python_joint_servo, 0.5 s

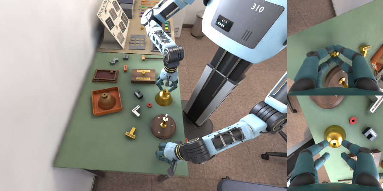R joints 29 40 -68 126 42 -96 123, 299 -103 125, 1 1 -100, 65 -76 0, 30, tips 18 -23 131, 19 23 131, -19 23 131, -19 -23 131. L joints 16 14 -19 79 36 -67 130, 528 142 45, 29 -37 -88, 41 -79 46, 0, tips 19 6 130, 19 -6 130, -19 -7 130, -19 5 130. Torso joints 833. Base. Camera 690 212 749, -34 -45 -83, -81 59 1
right.servo_j([0.510, 0.698, -1.182, 2.201, 0.728, -1.683, 2.142])
right.gripper.move(0.030)
right.move_thumb(0.018, -0.023, 0.131)
right.move_index(0.019, 0.023, 0.131)
right.move_middle(-0.019, 0.023, 0.131)
right.move_ring(-0.019, -0.023, 0.131)
left.servo_j([0.272, 0.247, -0.332, 1.371, 0.626, -1.176, 2.269])
left.gripper.move(0.000)
left.move_thumb(0.019, 0.006, 0.130)
left.move_index(0.019, -0.006, 0.130)
left.move_middle(-0.019, -0.007, 0.130)
left.move_ring(-0.019, 0.005, 0.130)
torso.move(0.833)
base.move(0.000, 0.000, 0.000)

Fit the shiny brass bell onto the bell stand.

right.servo_j([0.508, 0.688, -1.196, 2.186, 0.717, -1.681, 2.138])
right.gripper.move(0.029)
left.servo_j([0.272, 0.248, -0.332, 1.373, 0.627, -1.177, 2.270])
left.move_thumb(0.019, 0.007, 0.130)
left.move_index(0.019, -0.004, 0.129)
left.move_middle(-0.019, -0.004, 0.129)
left.move_ring(-0.019, 0.003, 0.129)
